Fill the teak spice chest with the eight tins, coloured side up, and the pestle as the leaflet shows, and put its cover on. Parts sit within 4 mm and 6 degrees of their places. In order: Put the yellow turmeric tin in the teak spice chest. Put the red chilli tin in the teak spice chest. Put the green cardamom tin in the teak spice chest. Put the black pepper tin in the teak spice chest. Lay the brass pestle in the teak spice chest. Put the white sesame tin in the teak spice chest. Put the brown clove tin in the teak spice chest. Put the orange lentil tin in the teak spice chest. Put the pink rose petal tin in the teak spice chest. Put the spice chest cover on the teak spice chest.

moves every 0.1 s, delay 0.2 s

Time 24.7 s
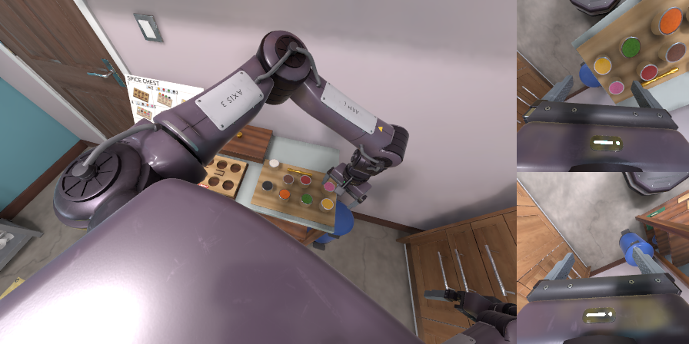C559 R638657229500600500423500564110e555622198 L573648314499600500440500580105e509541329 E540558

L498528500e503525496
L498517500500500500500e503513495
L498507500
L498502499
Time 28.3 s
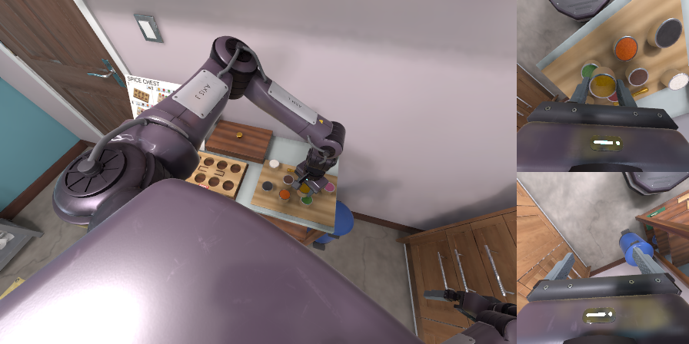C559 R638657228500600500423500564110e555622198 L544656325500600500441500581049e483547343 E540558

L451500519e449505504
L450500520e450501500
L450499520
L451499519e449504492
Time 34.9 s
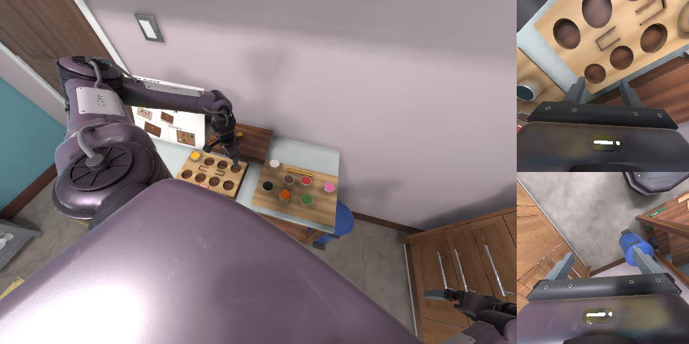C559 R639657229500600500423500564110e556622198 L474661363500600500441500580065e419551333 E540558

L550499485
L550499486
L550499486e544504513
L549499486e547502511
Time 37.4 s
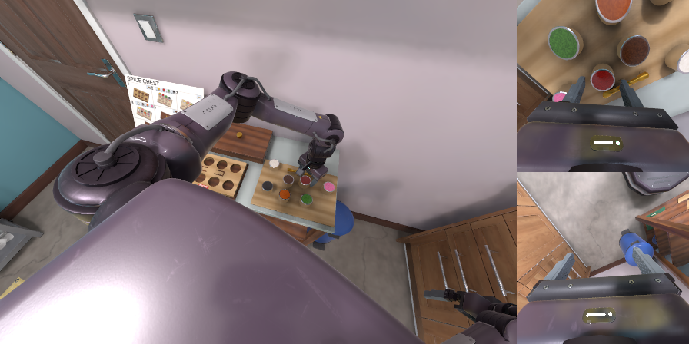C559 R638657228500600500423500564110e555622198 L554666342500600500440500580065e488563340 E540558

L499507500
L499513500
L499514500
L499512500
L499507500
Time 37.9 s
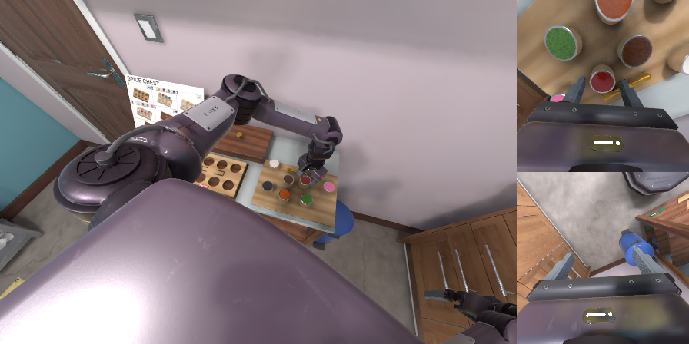C559 R638657228500600500423500564110e555622198 L554669342500600500440500580065e488564339 E540558

hold
hold
L498499499500500500476
hold
hold
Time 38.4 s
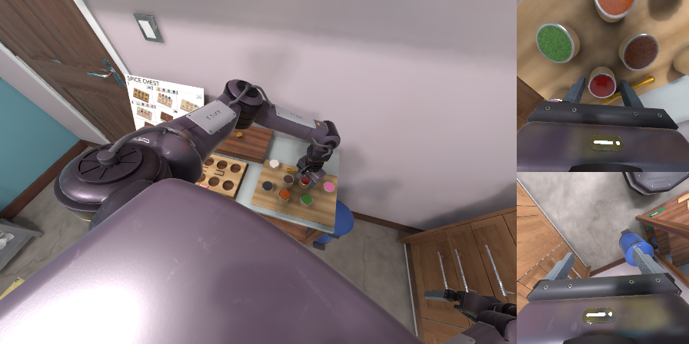C559 R638657228500600500423500564110e555622198 L554672342500600500440500580065e489566338 E540558

hold
hold
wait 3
L499490500
L499480500
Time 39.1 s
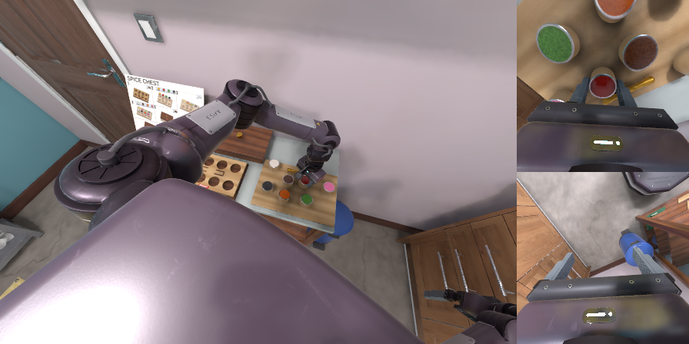C559 R638657228500600500423500564110e555622198 L554672342500600500440500580049e489566338 E540558

L497473500
L492469501e491481508
L480473504
L467479507
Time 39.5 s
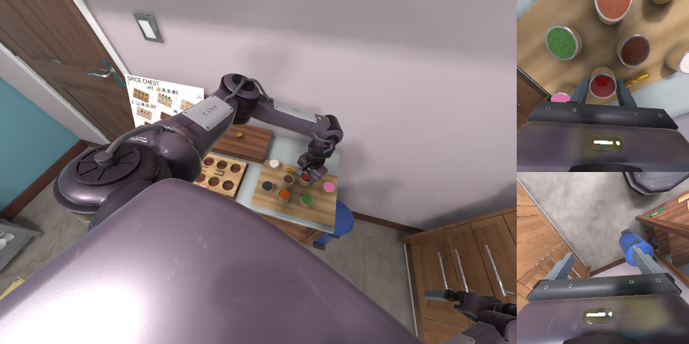C559 R638657228500600500423500564110e555622198 L554665342500600500440500580049e487563340 E540558

L457487510
L449493512
L447497513
L448499513e455494501
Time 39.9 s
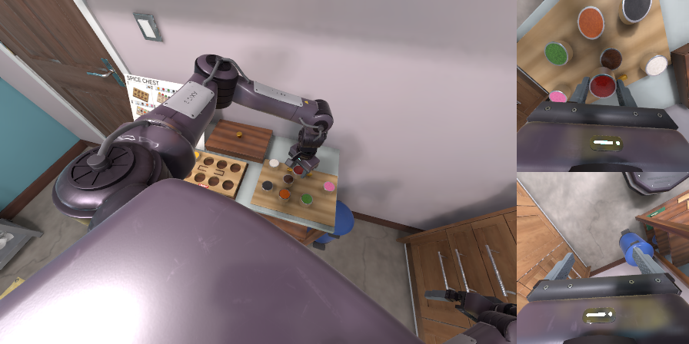C559 R638656228500600500423500564110e555622198 L541655346500600501440500580049e473556345 E540558

L448500512e457492498
L448499512
L448500512
L448500512
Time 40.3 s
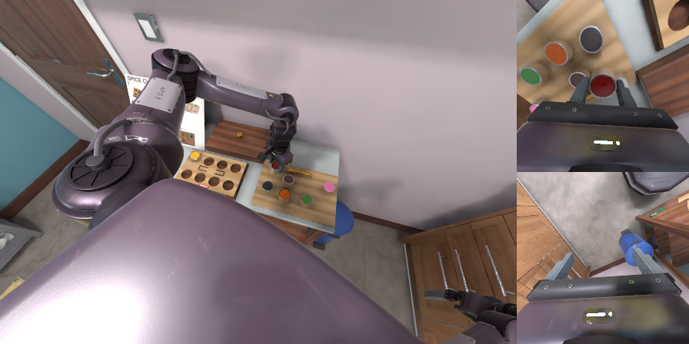C559 R638656228500600500423500564110e556622198 L518655351500600500440500580049e451553346 E540558

L448500512
L448499512
L448499512
L448499511
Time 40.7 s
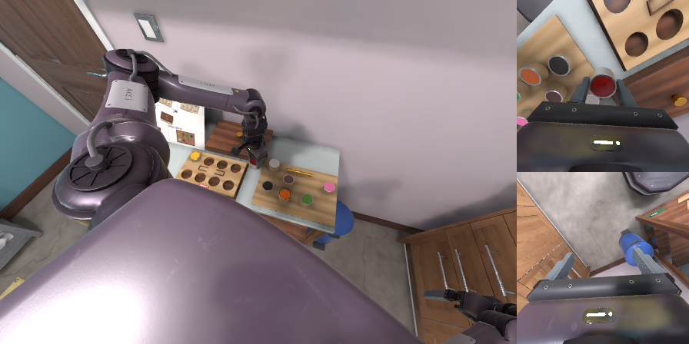C559 R639656228500600500423500564110e556622198 L495655357500600500440500580049e431552340 E540558

L448499512
L449499512
L450499512
L450500512
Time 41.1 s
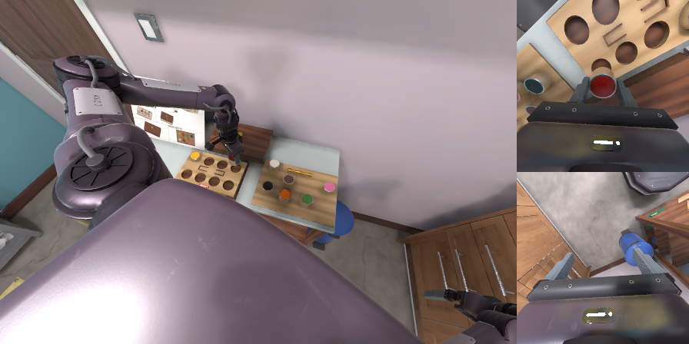C559 R639656229500600500423500564110e556622198 L472655363500600500440500580049e415550331 E540558

L452504511
L457507509
L471511506
L484515503
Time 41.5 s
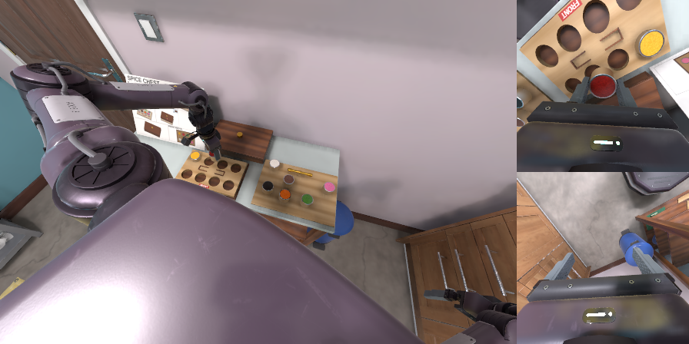C559 R639656229500600500423500564110e556622198 L449656369500600500440500580049e406549322 E540558

L494515501
L499513499
L500507498
L500501498500500500500
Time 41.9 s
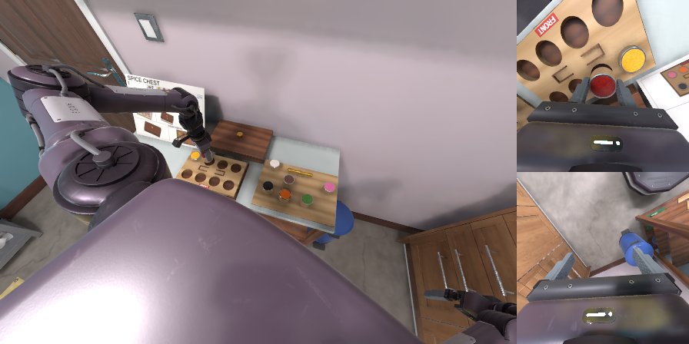C559 R639656229500600500423500564110e557622198 L441662371500600500440500580049e406550322 E540558

hold
hold
hold
hold
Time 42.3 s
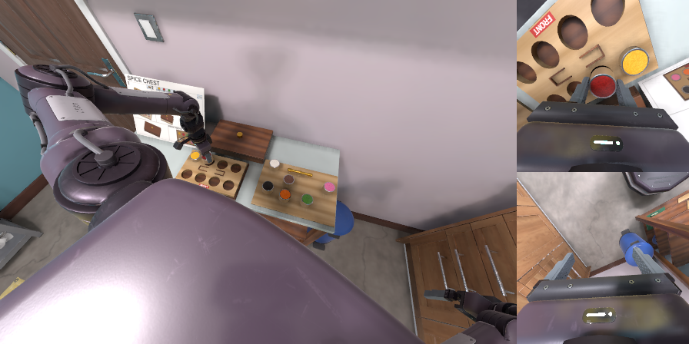C559 R639656229500600500423500564110e556622198 L441665371500600500440500580049e406550323 E540558

hold
L502498498
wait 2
L500499499
hold
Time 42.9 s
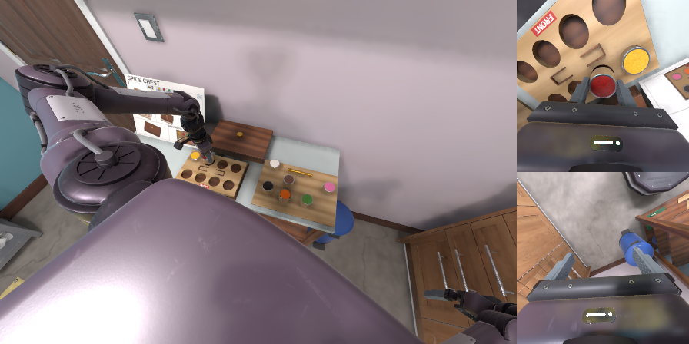C559 R639656229500600500423500564110e556622198 L441665371500600500440500580049e406550323 E540558

L500501499
L500505499
L500508499
L500510499
L500510498
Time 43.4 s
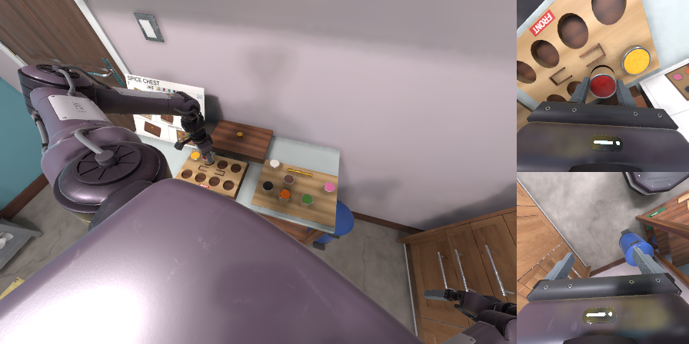C559 R639656229500600500423500564110e556622198 L441666371500600500440500580049e407550323 E540558

L500508498
L499504499500500500513
hold
hold
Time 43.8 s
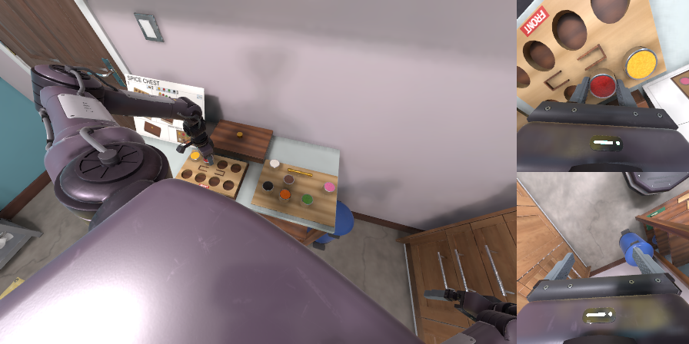C559 R639656229500600500423500564110e556622198 L441671371500600500440500580049e409551325 E540558

hold
hold
hold
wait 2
L500490499
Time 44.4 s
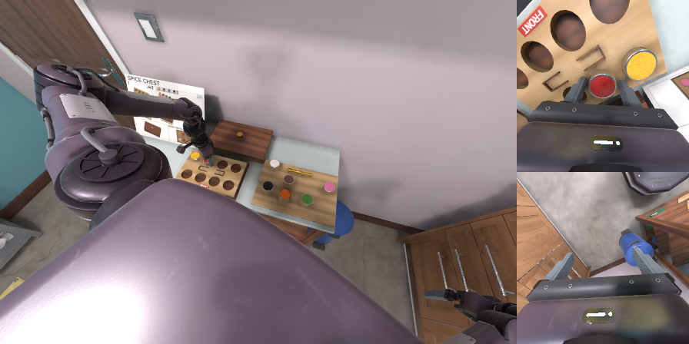C559 R639656229500600500423500564110e556622198 L441671371500600500440500580062e409551325 E540558

L501482498500500500503
L504480496
L510481494
L522485488
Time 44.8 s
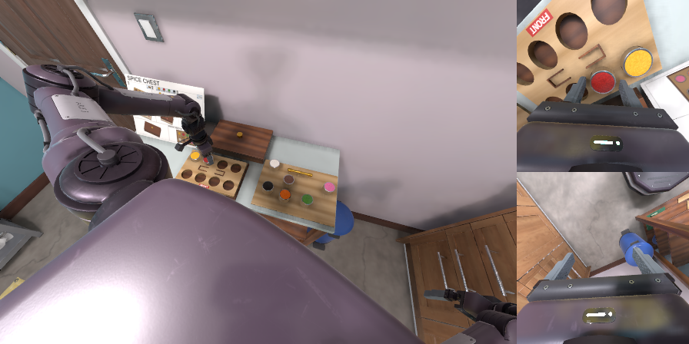C559 R639656229500600500423500564110e556622198 L441666371500600500440500580062e408551324 E540558

L536489484
L543494480
L546497478
Re500500500 L547499476e520501518
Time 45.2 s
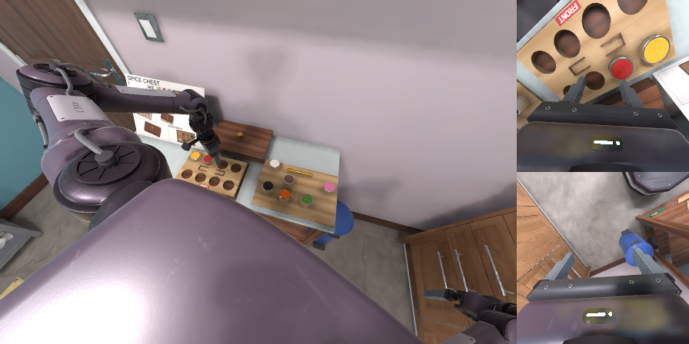C559 R639656229500600500423500564110e556622198 L453661366500600500440500580065e407550323 E540558

L547499476e525500521
L547498478
L547500476
L548499477
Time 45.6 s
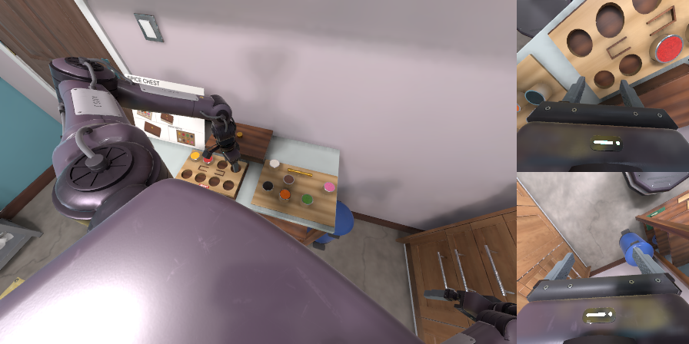C559 R639657229500600500423500564110e556622198 L474661356500600500440500580065e415551331 E540558

L547499477
L547499477e540505518
L547499477e543505516
L547499478e545506513
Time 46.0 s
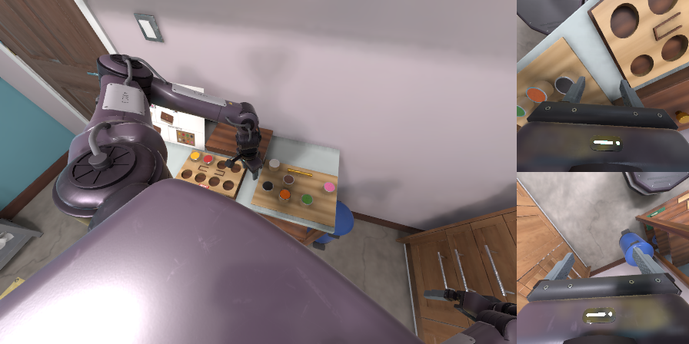C559 R639657229500600500423500564110e556622198 L495661346500600500440500580065e429553339 E540558

L547499477e546507510
L546499477e547505507
L546499477
L547499478
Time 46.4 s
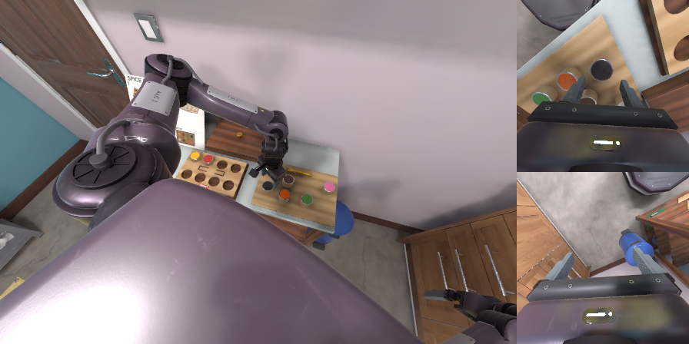C559 R638657229500600500423500564110e556622198 L516660336500600499440500580065e449556345 E540558

L546499477
L545500478
L544502479e547506489
L537505482
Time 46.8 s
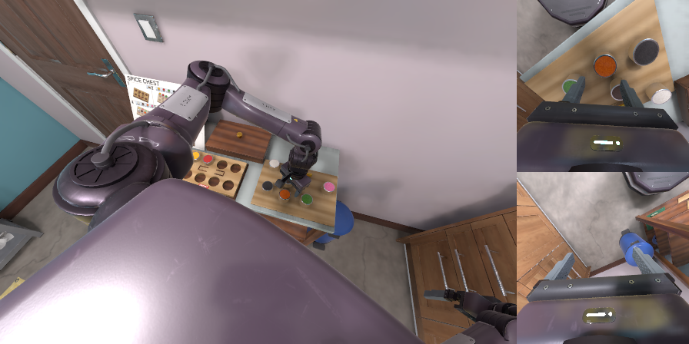C559 R638657228500600500423500564110e555622198 L534660328500600499440500580065e470559345 E540558

L528508486
L515510492
L505510497501500499500
L499506500
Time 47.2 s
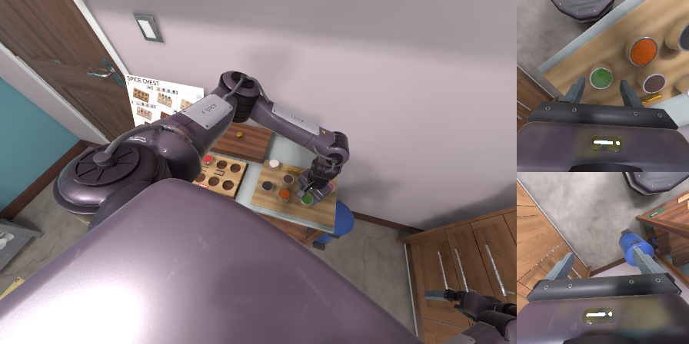C559 R638657229500600500423500564110e555622198 L552663319499600499440500580065e487562340 E540558

hold
hold
hold
hold
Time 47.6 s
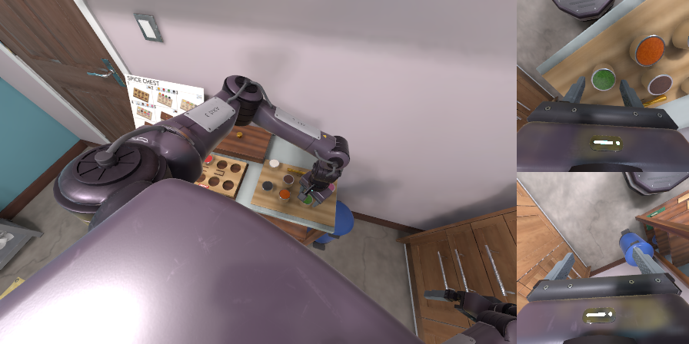C559 R638657229500600500423500564110e555622198 L553666319500600500440500580065e489564339 E540558

hold
hold
L497500500
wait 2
L499499500
hold
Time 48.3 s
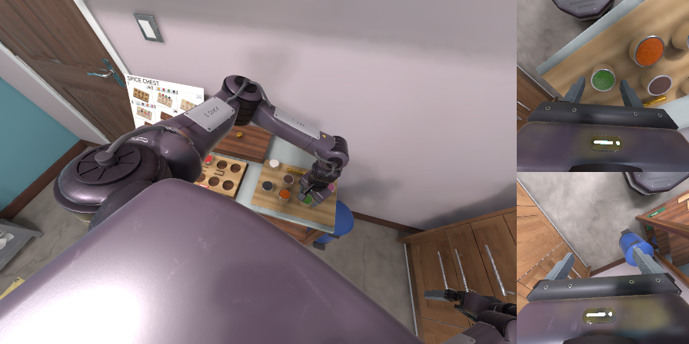C559 R638657229500600500423500564110e555622198 L552666319500600500440500580065e489564339 E540558

L499503500
L499510500
L499513500
L500513500
L499509500
L498504500
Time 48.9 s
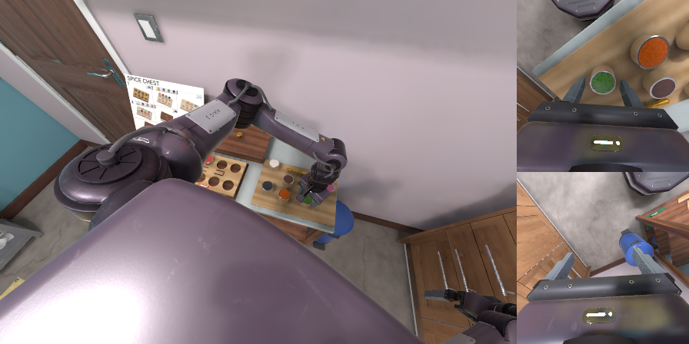C559 R638657229500600500423500564110e555622198 L552670319500600500440500580065e489566338 E540558

hold
hold
L499499500500500500476
hold
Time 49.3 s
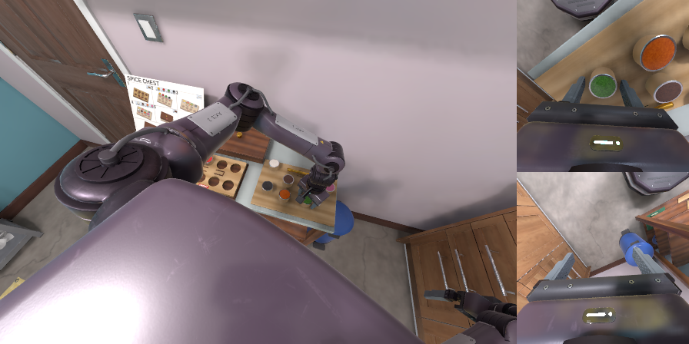C559 R638657229500600500423500564110e555622198 L552672319500600500440500580065e490568338 E540558

hold
hold
hold
hold
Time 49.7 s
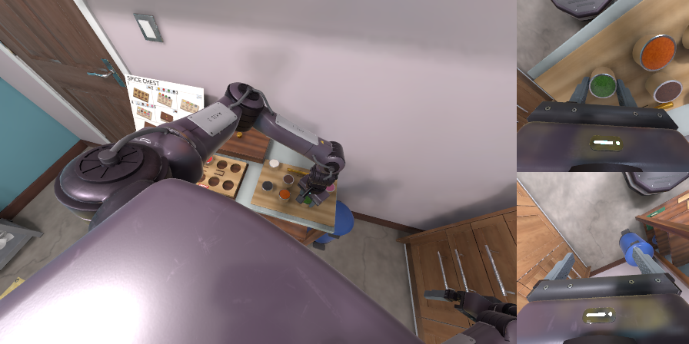C559 R638657229500600500423500564110e555622198 L552672319500600500440500580049e490568338 E540558

hold
L499499500500500500490
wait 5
L499490499
L498480499e498488504
L496472501e496483506
L493470503
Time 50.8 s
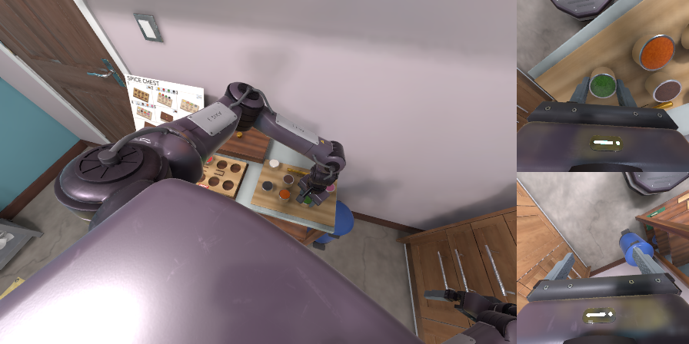C559 R638657228500600500423500564110e555622198 L553671319500600500440500580049e490567338 E540558

L482473508
L469479514
L458488520
L453494523e454491510
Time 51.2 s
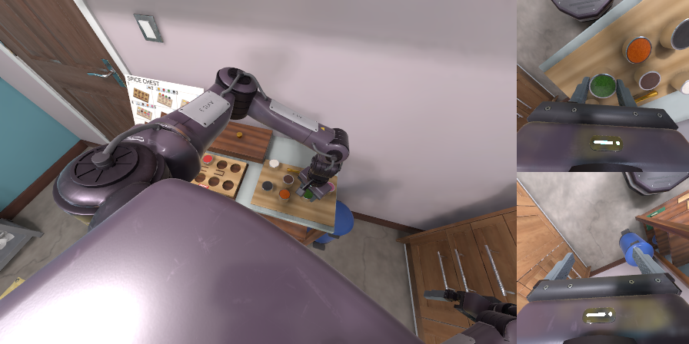C559 R638657229500600500423500564110e555622198 L549659321500600500440500580049e484560342 E540558

L451498523e454492506
L451499522e451492503
L452499522e453494499
L451499523e453495495
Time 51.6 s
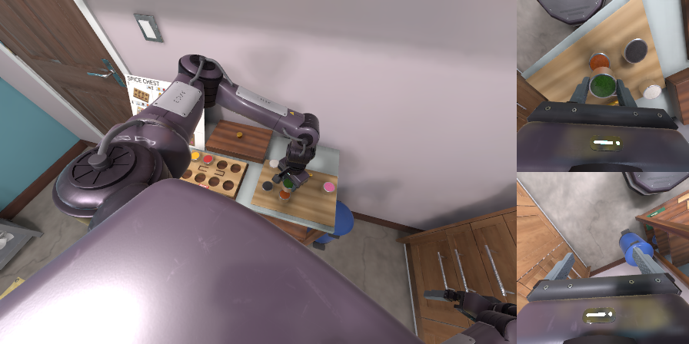C559 R638657228500600500423500564110e555622198 L529656331500600500440500580049e464556346 E540558

L452499523e455494492
L451500523e455493489
L451500522e457494486
L452499522
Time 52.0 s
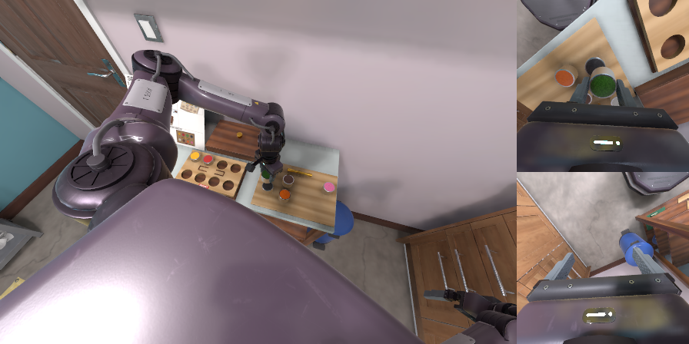C559 R638657228500600500423500564110e556622198 L508655342500600500440500580049e442553344 E540558

L452499522
L452499523
L452500523
L453501522
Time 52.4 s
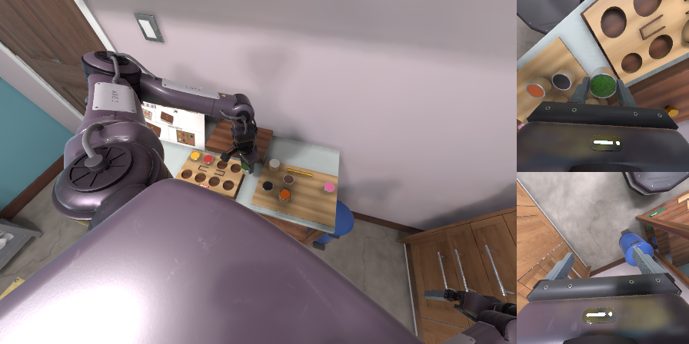C559 R639657229500600500423500564110e556622198 L489655351500600500440500580049e423551336 E540558

L455504521
L460507518
L472511512
L484515507
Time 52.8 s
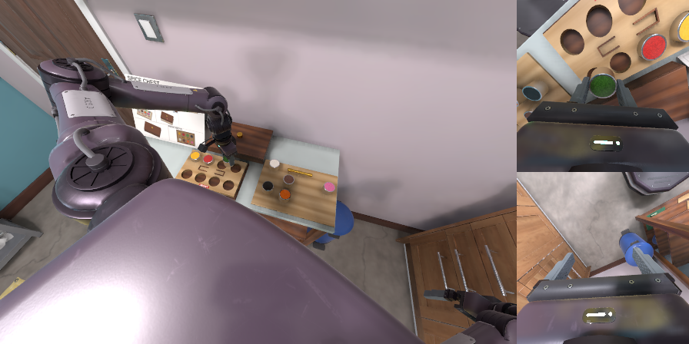C559 R639657229500600500423500564110e556622198 L466657362500600500440500580049e412550328 E540558

L494515502
L499513500
L500507499
hold
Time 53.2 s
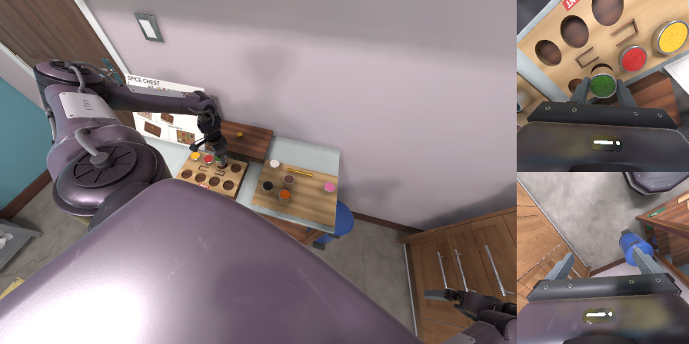C559 R639657229500600500423500564110e556622198 L458663366500600500440500580049e411551327 E540558

L500499498
hold
hold
hold
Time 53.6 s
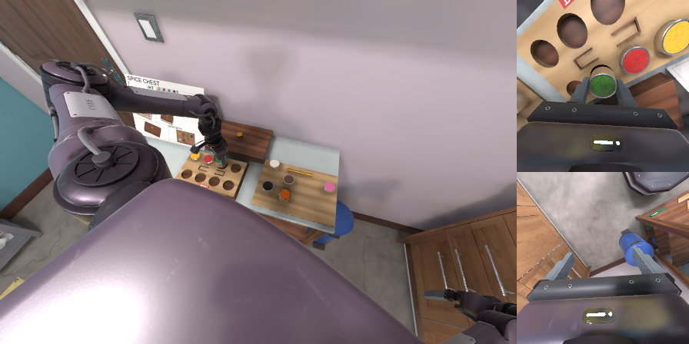C559 R639657229500600500423500564110e556622198 L458665367500600500440500580049e412551328 E540558

L501498498
L502498498
hold
hold
hold
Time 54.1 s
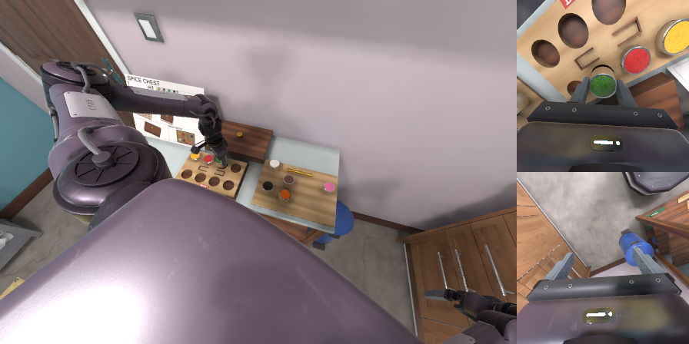C559 R639657229500600500423500564110e556622198 L458665366500600500440500580049e412551328 E540558

L499503499
L499507499
L500510498
L500510498
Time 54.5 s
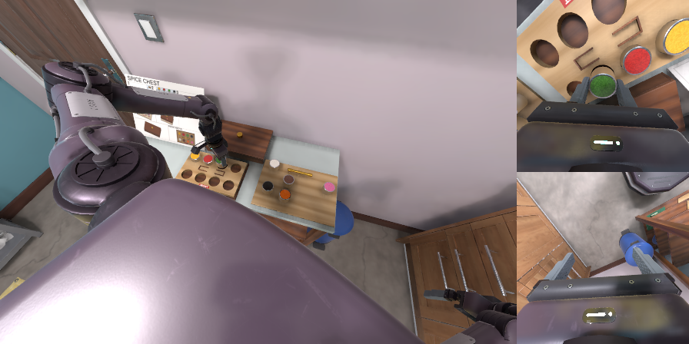C559 R639657229500600500423500564110e556622198 L458666366500600500440500580049e412551328 E540558

L500508499
L501506499500500500513
L501503499
L500500499
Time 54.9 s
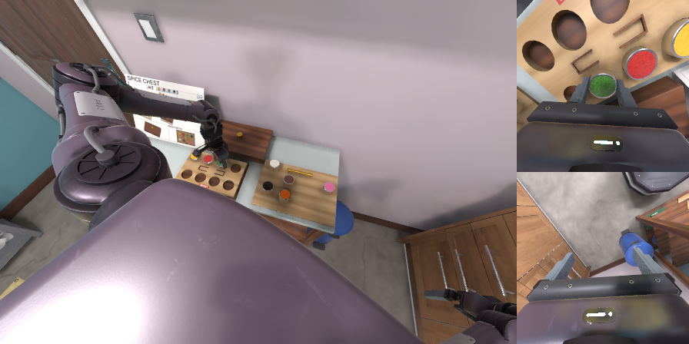C559 R639657229500600500423500564110e556622198 L458671366500600500440500580049e414553330 E540558

hold
hold
hold
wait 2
L500490499
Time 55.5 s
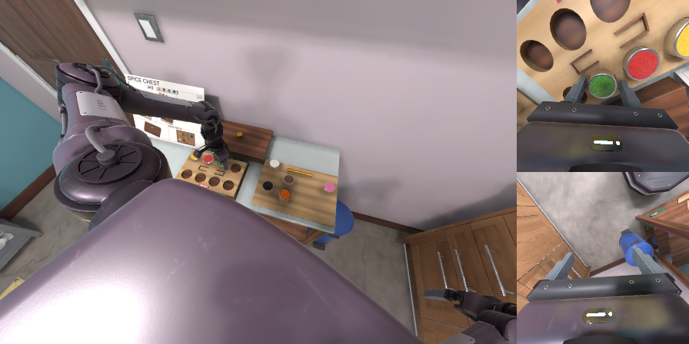C559 R639657229500600500423500564110e556622198 L458672366500600500440500580062e415553330 E540558

L500482498500500500503
L503480497
L509481494
L520484487
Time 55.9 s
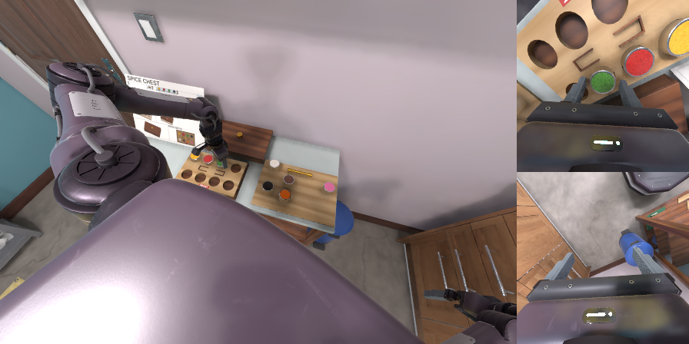C559 R639657229500600500423500564110e556622198 L458668366500600500440500580062e413552329 E540558

L531488481e509498509
L539493476e517499514
L543496475
L543499473
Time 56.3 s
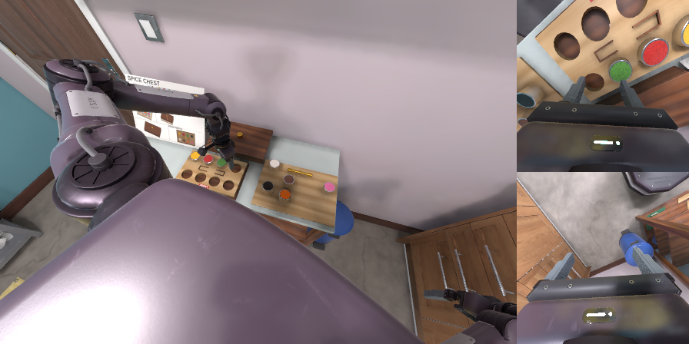C559 R639657229500600500423500564110e556622198 L469661360500600500440500580065e413551329 E540558

L543499473
L543499473
L543500473e535503518
L543501474
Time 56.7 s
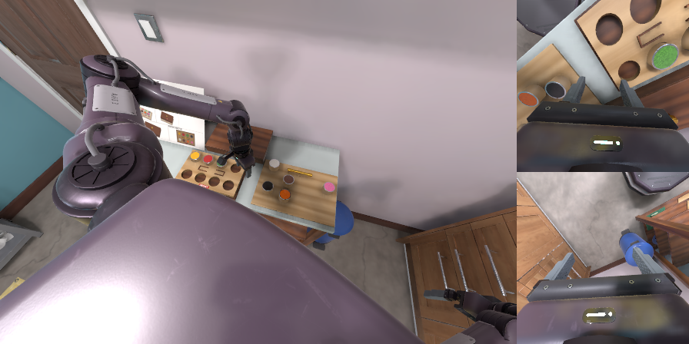C559 R639657229500600500423500564110e556622198 L488660349500600500440500580065e424552336 E540558

L541502476
L533505479
L525507484
L514510490
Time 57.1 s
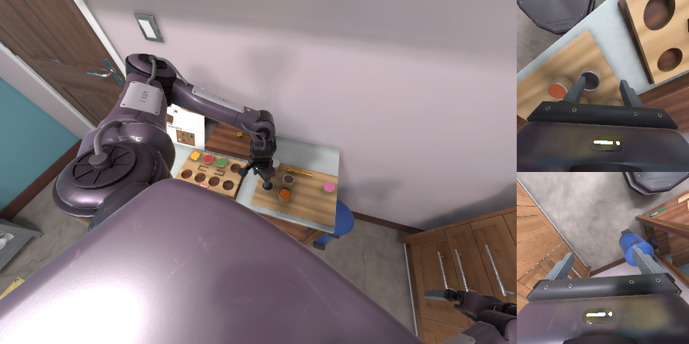C559 R638657229500600500423500564110e556622198 L506661338500600500440500580065e440555343 E540558

L505510496
L500506499
hold
hold
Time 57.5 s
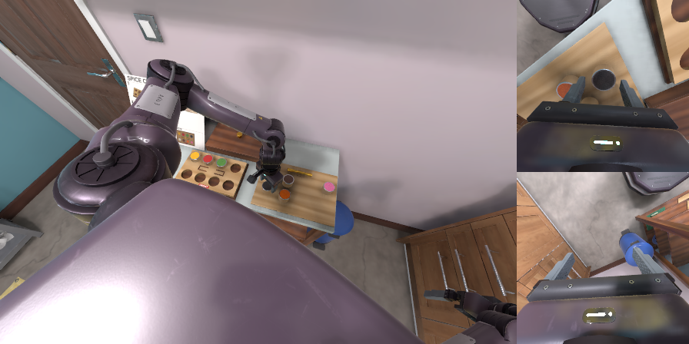C559 R638657229500600500423500564110e555622198 L512666334499600500440500580065e448558345 E540558

hold
hold
L499499500
L498499500
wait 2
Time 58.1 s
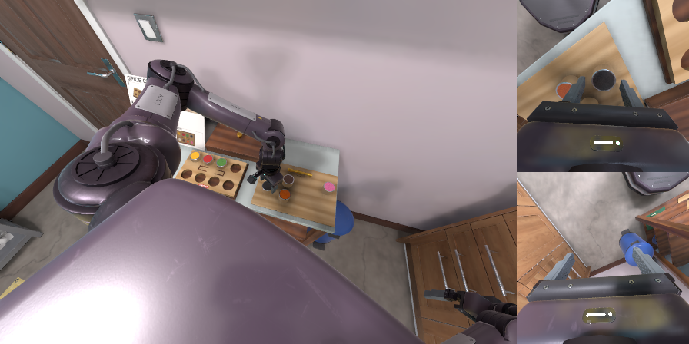C559 R638657229500600500423500564110e556622198 L512666335500600500440500580065e448559345 E540558

hold
L500507500
L500513500e507505500
L499514500e507505500
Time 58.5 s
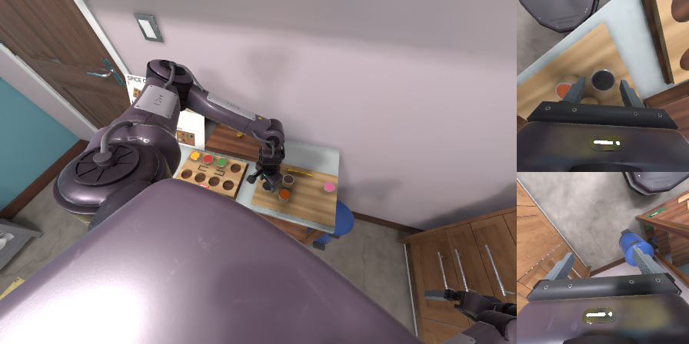C559 R639657229500600500423500564110e556622198 L511666335500600500440500580065e448559345 E540558

L500512501e506505500
L500507500e503504500
L499501499e501501500
Le501500500
